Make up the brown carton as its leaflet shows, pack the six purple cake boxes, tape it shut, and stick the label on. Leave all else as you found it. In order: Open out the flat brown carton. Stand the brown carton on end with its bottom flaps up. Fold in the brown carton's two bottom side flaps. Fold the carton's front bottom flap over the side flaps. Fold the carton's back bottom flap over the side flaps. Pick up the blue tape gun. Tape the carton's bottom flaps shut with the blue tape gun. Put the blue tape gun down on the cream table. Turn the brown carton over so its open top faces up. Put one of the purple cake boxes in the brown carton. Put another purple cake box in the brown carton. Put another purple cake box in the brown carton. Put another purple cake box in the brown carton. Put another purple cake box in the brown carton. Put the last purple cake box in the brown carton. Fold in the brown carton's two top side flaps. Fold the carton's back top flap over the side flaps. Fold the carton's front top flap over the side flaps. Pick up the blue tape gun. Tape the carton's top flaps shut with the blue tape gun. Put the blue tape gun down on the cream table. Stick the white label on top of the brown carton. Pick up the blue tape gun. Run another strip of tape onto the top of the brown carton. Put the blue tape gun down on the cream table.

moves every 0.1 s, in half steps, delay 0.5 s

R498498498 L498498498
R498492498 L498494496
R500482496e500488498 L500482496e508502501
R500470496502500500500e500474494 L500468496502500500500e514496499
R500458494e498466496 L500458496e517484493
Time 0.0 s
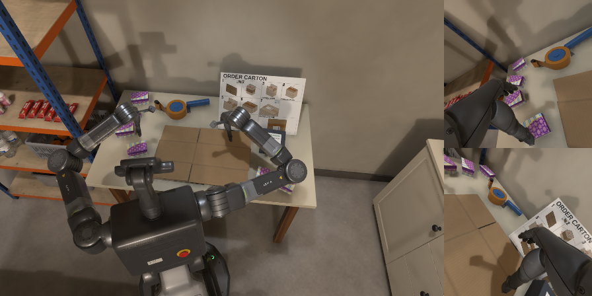C555 R504767466500600500470500595096t515488623i521606624m504606625r487607622l472604602e568753400 L400764471500600500529500404096t515512623i521394624m504394625r487393622l472396602e346740402

R498452494e496466500 L498452494e517474491
R498446498e492464505 L498446496e519470491
R498442500e491462507 L498442498e521466494
R496446500e494462504 L498448500e517464493
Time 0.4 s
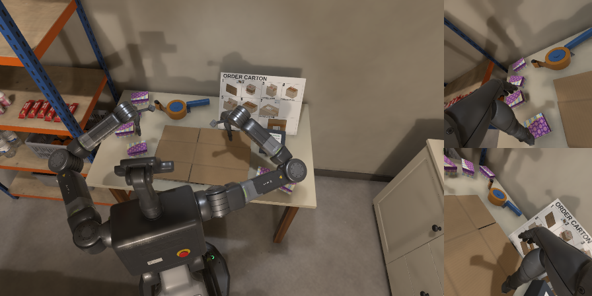C555 R504764466500600500470500596096t515488623i521606624m504606625r487607622l472604602e568750400 L400761471500600500529500404096t515512623i521394624m504394625r487393622l472396602e347740402

R498456498e498462498 L498458498e513466493
R498462498e498464496 L498464498e511470493
R498458498e498464496 L498460498e513468493
R498456498e498458496 L498456498e513464493
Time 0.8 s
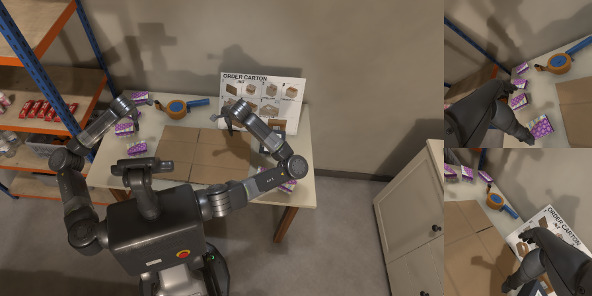C555 R504755465500600500470499596096t515488623i521606624m504606625r487607622l472604602e567745400 L400751470500600501529501404096t515512623i521394624m504394625r487393622l472396602e350735401

R498454498e498458496 L498454498e513464493
R498454498e498456496 L498456498e512464495
R498456498e500456496 L498456498e512464495
R498456498e500456496 L498460498e512466495
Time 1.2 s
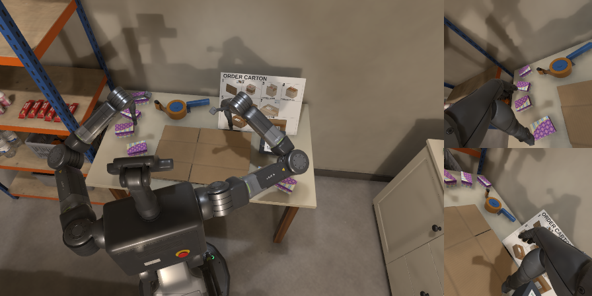C555 R504744465500600500470500595096t515488623i521606624m504606625r487607622l472604602e566735401 L400741471500600500529500404096t515512623i521394624m504394625r487393622l472396602e353726399

R498456498e498456498 L498458498e512466497
R498458498e500456496 L500458498e512466497
R498458498e500456498 L498458498500500500500e512468497
R498458498e500456498 L498460498e512470499
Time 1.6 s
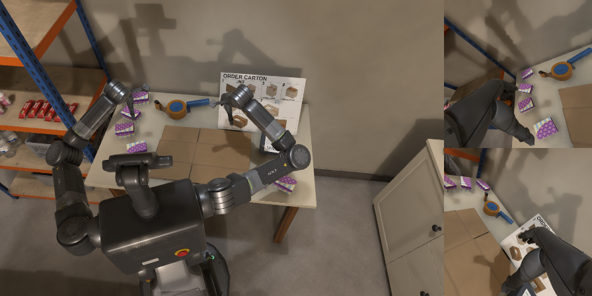C555 R504735466500600500470500595096t515488623i521606624m504606625r487607622l472604602e565726400 L400732471500600500529500404096t515512623i521394624m504394625r487393622l472396602e356719397

R498460498e500458498 L498462498e512472499
R498464498e502458496 L498464498e512476499
R498468498500500500500e502458494 L498470496e512482499
R498478498e504468494 L498482496e512492499
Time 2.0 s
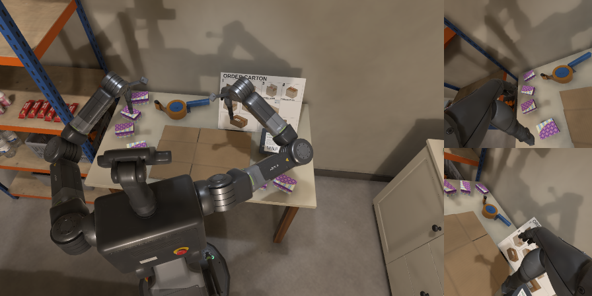C555 R504728466500600500470500596096t515488623i521606624m504606625r487607622l472604602e565719400 L400725471500600501529501404096t515512623i521394624m504394625r487393622l472396602e357713397

Le510502501
L498498498
hold
L498494496500500500500
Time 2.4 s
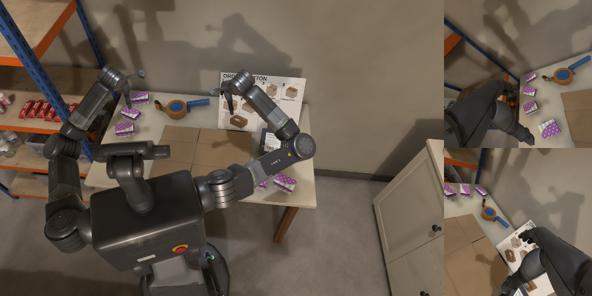C555 R504720466500600500470500596096t515488623i521606624m504606625r487607622l472604602e565708399 L400717471500600500529500404096t515512623i521394624m504394625r487393622l472396602e360707396

R498496496
B500501498
L498496498 B500507489
B501516474
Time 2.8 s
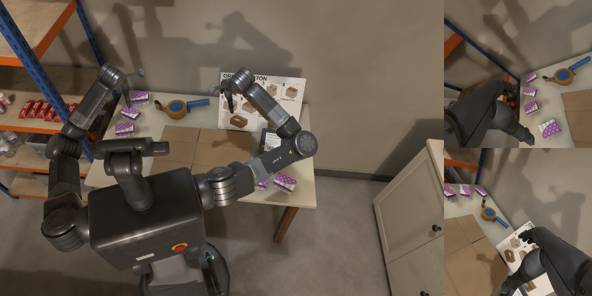C555 R504719466500600500470500596096t515488623i521606624m504606625r487607622l472604602e566706398 L400716471500600500529500404096t515512623i521394624m504394625r487393622l472396602e361707396

B501526457
B502534445
B502540436
B503542432
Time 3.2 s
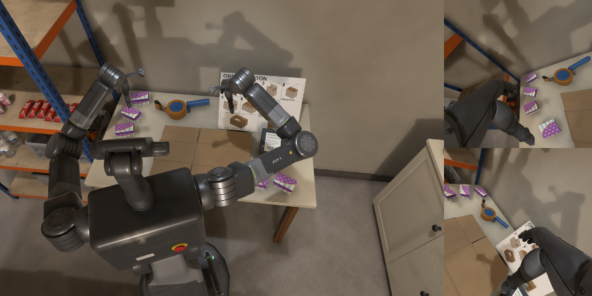C555 R504719466500600500471500596096t515488623i521606624m504606625r487607622l472604602e566706398 L400716471500600500529500404096t515512623i521394624m504394625r487393622l472396602e361707396

B503542431
B503539436
B502535443
B502527456
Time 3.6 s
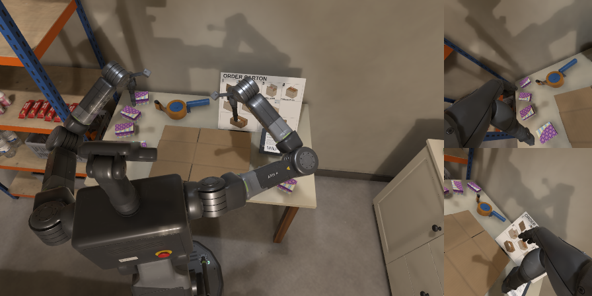C555 R510719451500600500487500599096t515488623i521606624m504606625r487607622l472604602e560706375 L408716473500600500513500401096t515512623i521394624m504394625r487393622l472396602e357707406

L501498498 B501519470
B500508487
hold
hold
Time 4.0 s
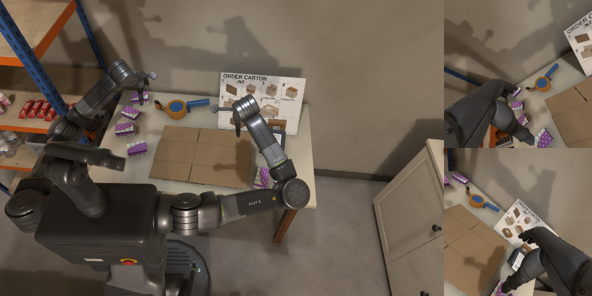C555 R515719433500600500506500600096t515488623i521606624m504606625r487607622l472604602e549706348 L419716475500600500494500400096t515512623i521394624m504394625r487393622l472396602e357707418

hold
hold
hold
hold
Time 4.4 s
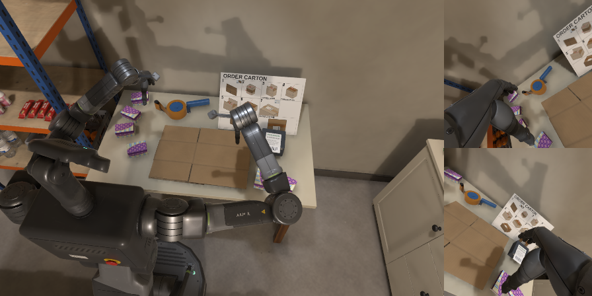C555 R515719428500600500511500599096t515488623i521606624m504606625r487607622l472604602e545706341 L422716475500600500488500401096t515512623i521394624m504394625r487393622l472396602e357707422

hold
hold
hold
hold
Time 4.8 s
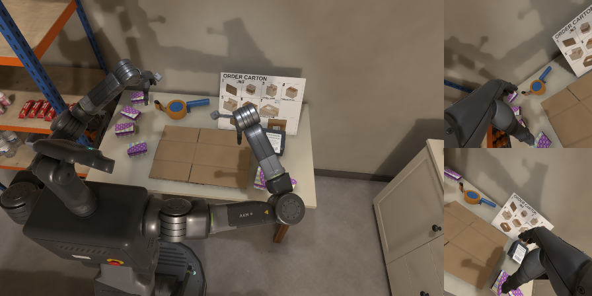C555 R516719428500600500511500599096t515488623i521606624m504606625r487607622l472604602e545706341 L423716475500600500488500401096t515512623i521394624m504394625r487393622l472396602e357707422

E506502
E524507
E544514
E553516
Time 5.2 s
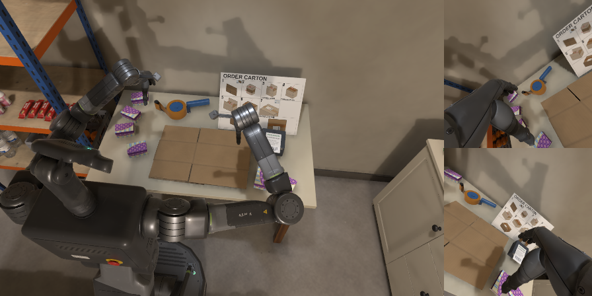C555 R516719428500600500511500599096t515488623i521606624m504606625r487607622l472604602e545706341 L423716475500600500488500401096t515512623i521394624m504394625r487393622l472396602e357707422

E541513
hold
hold
hold
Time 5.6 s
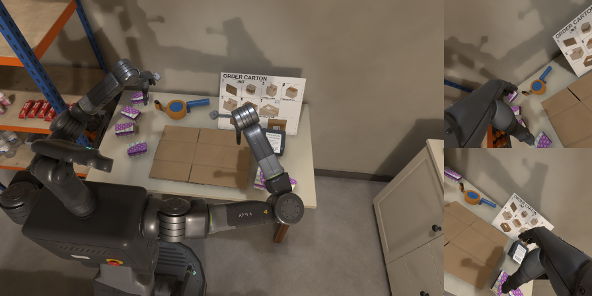C555 R516719428500600500511500599096t515488623i521606624m504606625r487607622l472604602e545706341 L422716475500600500488500401096t515512623i521394624m504394625r487393622l472396602e357707422

hold
hold
hold
R472522535498500500500
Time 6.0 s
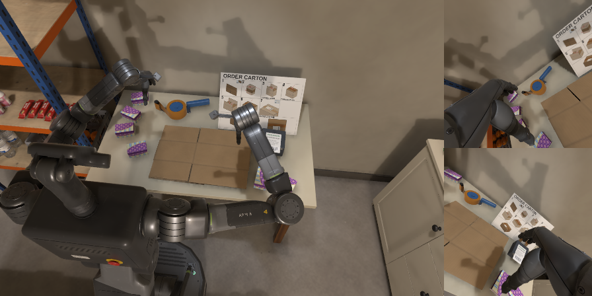C555 R516719428500600500511500599096t515488623i521606624m504606625r487607622l472604602e545706341 L422716475500600500488500401096t515512623i521394624m504394625r487393622l472396602e357707422

R448544574496502500500
R434556596494502501500
R434556596
R434556592496500498500
R436556590496500498500
R436556590496502500500
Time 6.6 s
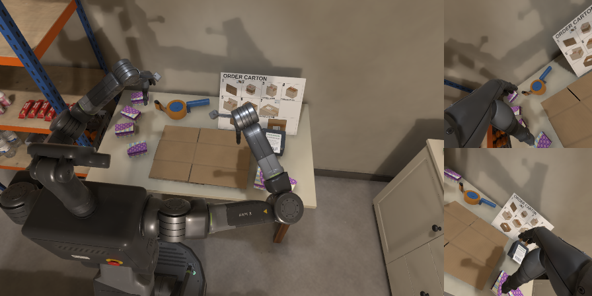C555 R514720430500600500512500599096t515488623i521606624m504606625r487607622l472604602e544708345 L423716474500600500488500401096t515512623i521394624m504394625r487393622l472396602e357707422

R436556592498502500500
R436556594496502500500
R436556592
R438560590498502500500
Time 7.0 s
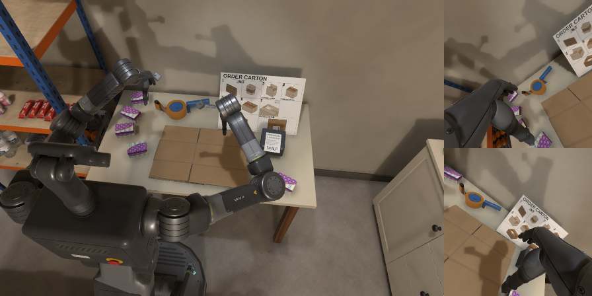C555 R499734453499600494512506599096t515488623i521606624m504606625r487607622l472604602e530719371 L422716475500600500488500401096t515512623i521394624m504394625r487393622l472396602e357707422

R443564583498502498500e410508560
R453576566498500498500e419514545
R467592544e436524525
R484602522500502500500e463524508
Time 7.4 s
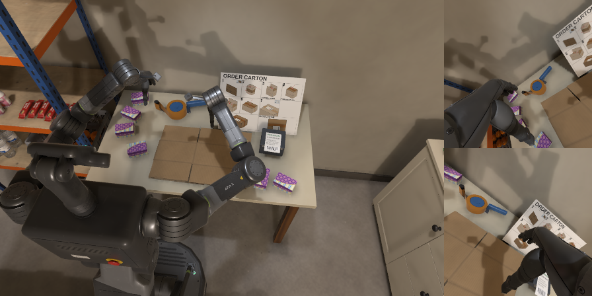C555 R488745469498600491513509599096t515488623i521606624m504606625r487607622l472604602e519721383 L422716475500600500488500401096t515512623i521394624m504394625r487393622l472396602e357707422

R495604507e478522500
R500604500
R500598498
R500562498
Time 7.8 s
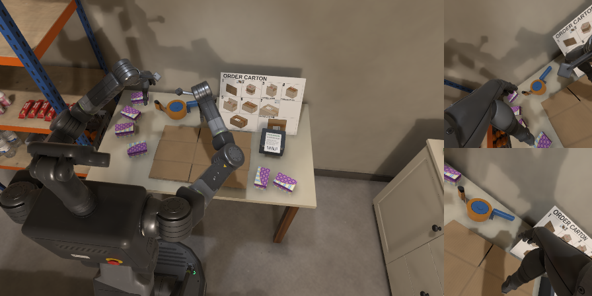C555 R476759487498599487514513598096t515488623i521606624m504606625r487607622l472604602e502723396 L422716475500600500488500401096t515512623i521394624m504394625r487393622l472396602e357707422

R500522498
hold
hold
hold
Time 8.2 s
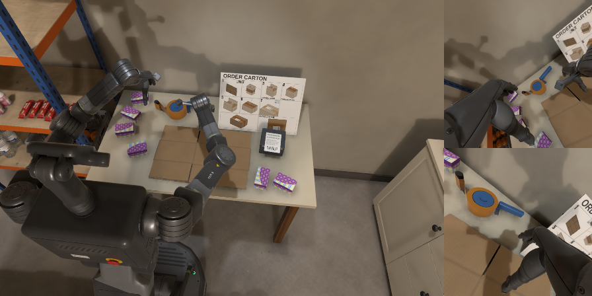C555 R474781490498599487514513598096t515488623i521606624m504606625r487607622l472604602e495728397 L422716475500600500488500401096t515512623i521394624m504394625r487393622l472396602e357707422

hold
R498496496
R498494496
hold
